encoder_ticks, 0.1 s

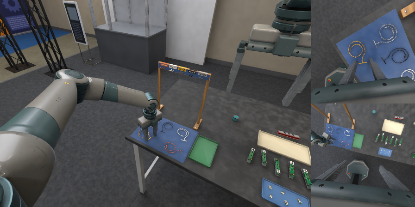R joints 113 21 -86 93 -68 101 -105, 569 -56 481, 0 0 -100, 0 -100 0, 128. L joints 81 41 -113 82 86 -60 108, 648 322 12, 0 0 -100, 90 -43 0, 49. Torso joints 793. Camera 134 39 727, 70 34 -63, 44 -90 0
3334,2292,1068,3109,1277,3193,849,128,2973,2513,759,2982,3030,1361,3277,49,793

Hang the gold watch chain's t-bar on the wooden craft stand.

3334,2292,1068,3109,1277,3192,849,128,2973,2515,759,2984,3030,1361,3276,46,793
